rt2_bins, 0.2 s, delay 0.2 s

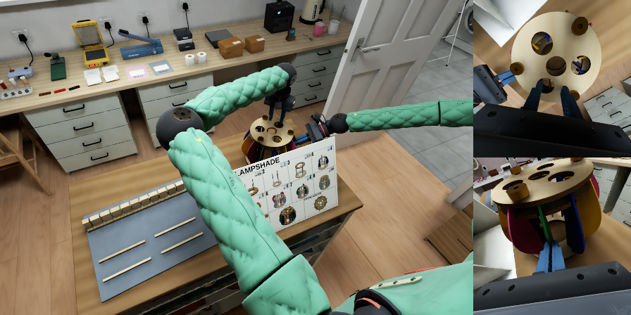R 821 -124 91, 17 85 -50, 98 -19 -1, 3. L 873 -40 210, -1 0 -100, 70 72 0, 36. Base. Camera 107 410 970, 61 -22 -76, -31 -95 3

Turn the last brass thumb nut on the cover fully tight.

0 128 128 128 128 128 128 255 134 132 127 128 128 203 172 128 128 128
